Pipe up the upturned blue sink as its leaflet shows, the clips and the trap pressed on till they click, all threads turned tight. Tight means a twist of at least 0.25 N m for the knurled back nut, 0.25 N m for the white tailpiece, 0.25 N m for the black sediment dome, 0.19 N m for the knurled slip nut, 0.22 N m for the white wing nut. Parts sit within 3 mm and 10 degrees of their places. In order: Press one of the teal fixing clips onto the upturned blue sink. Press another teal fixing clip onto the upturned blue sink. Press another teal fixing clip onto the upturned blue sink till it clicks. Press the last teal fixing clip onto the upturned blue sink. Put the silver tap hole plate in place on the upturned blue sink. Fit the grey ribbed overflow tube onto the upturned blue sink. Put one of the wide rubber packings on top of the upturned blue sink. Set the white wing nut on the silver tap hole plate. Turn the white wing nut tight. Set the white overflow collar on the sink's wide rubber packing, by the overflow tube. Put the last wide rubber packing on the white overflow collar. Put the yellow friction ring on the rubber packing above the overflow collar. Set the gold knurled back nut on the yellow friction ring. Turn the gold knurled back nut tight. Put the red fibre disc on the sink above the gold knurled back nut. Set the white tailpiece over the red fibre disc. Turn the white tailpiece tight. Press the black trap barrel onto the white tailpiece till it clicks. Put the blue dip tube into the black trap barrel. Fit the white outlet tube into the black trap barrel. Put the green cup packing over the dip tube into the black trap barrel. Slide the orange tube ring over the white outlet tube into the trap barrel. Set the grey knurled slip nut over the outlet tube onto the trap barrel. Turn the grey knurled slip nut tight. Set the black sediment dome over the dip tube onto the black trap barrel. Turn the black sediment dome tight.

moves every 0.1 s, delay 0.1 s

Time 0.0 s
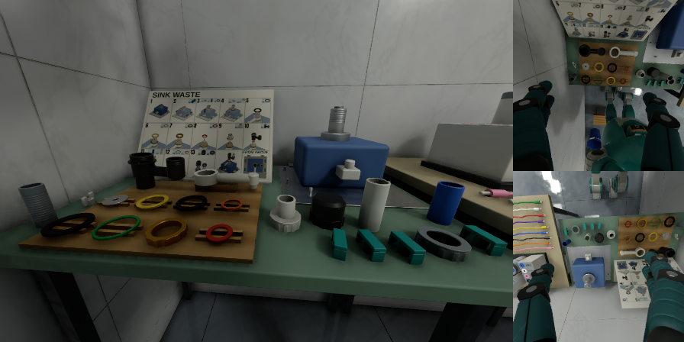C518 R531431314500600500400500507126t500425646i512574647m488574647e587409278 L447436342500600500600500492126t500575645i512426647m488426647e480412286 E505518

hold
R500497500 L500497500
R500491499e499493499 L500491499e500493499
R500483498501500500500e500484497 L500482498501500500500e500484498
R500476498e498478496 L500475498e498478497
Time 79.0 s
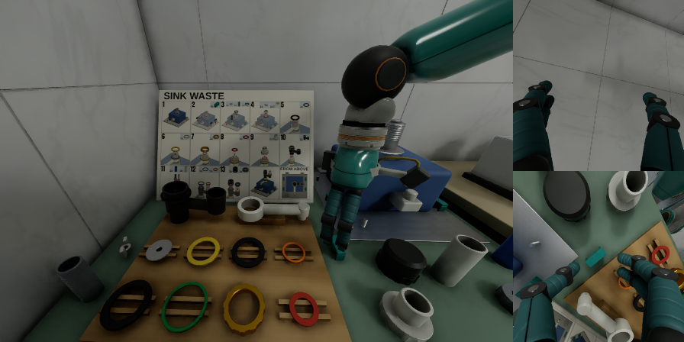C527 R537557308497599489449489415054t500464646i512535646m488535647e607468313 L465344283423509564521597511126t500575645i512426647m488426647e496412244 E473529

R500496499509474505500e504492497
R499496499508478504500
R499497499506484502500
R500498500504490501500
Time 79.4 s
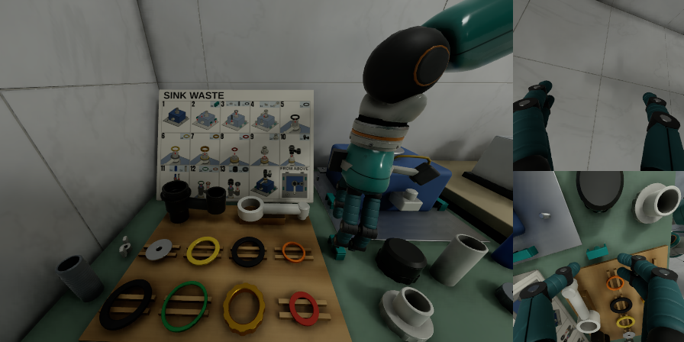C527 R537555308493600500481498402054t500464646i512535646m488535647e609465312 L465344283423509564521597511126t500575645i512426647m488426647e496412244 E473529

R500500500502495500500
R500500500
hold
hold
hold
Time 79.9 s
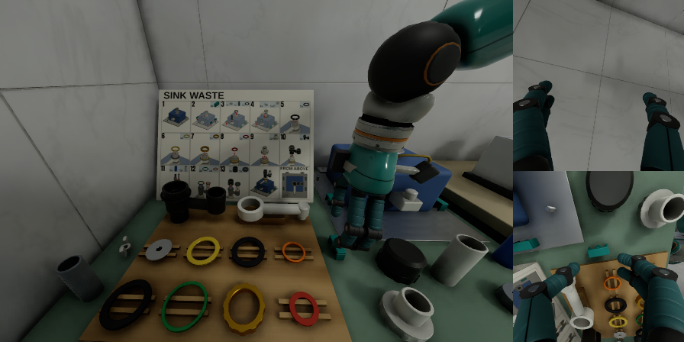C527 R537555308493600501485500401054t500464646i512535646m488535647e609465312 L465344283423509564521597511126t500575645i512426647m488426647e496412244 E473529

R500503500
R500508500500499501500
R500515500500498501500
R500519500500498500500
R500520499
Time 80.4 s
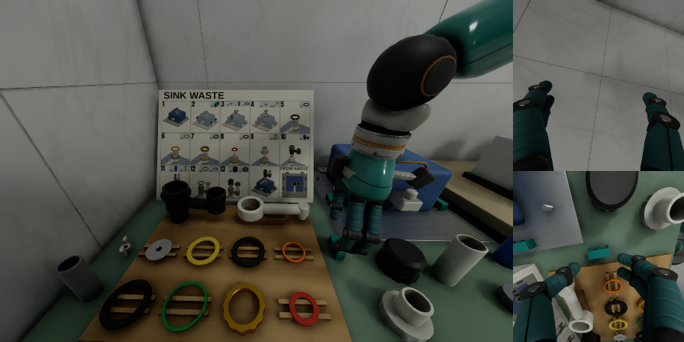C527 R537560308493600501487500401054t500464646i512535646m488535647e608468312 L465344283423509564521597511126t500575645i512426647m488426647e496412244 E473529

R500517500500499500500
R500512500
R500506500
hold
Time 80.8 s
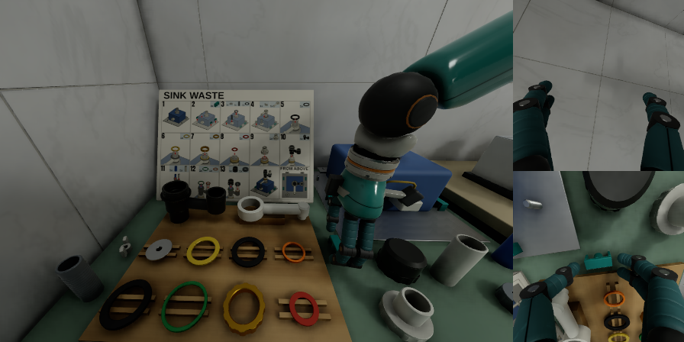C527 R537566308493600501488500401054t500464646i512535646m488535647e607472313 L465344283423509564521597511126t500575645i512426647m488426647e496412244 E473529

hold
Rt500504500i500496500m500496500
Rt500512500i500488500m500488500
Rt500512500i500488500m500488500
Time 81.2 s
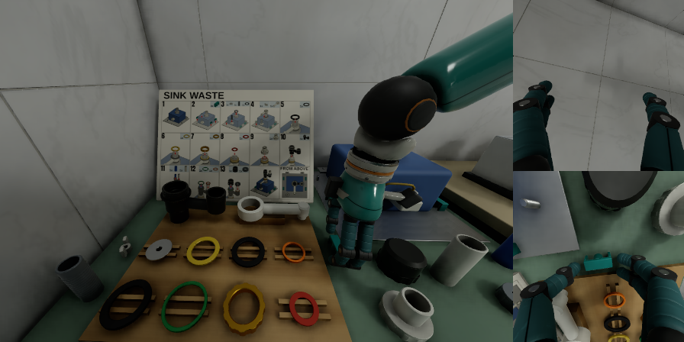C527 R537566308493600501488500401045t500469646i512531647m488531647e607472313 L465344283423509564521597511126t500575645i512426647m488426647e496412244 E473529

Rt500512500i500488500m500488500
Rt500501500i500499500m500499500
Rt500511496i500491497m500494498
Rt500522491i500482494m500487495
